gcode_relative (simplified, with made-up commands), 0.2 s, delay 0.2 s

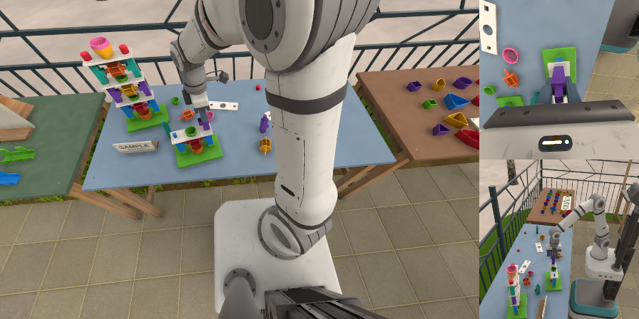R 451 241 214, 0 0 -100, -97 -23 -1, 23. Base. Camera -12 145 704, 49 -4 -87, -8 -100 0

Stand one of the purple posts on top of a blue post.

G91 G1 X-0.2 Y-0.1 Z-2.7 A0.0 B0.0 C0.0 S14.0
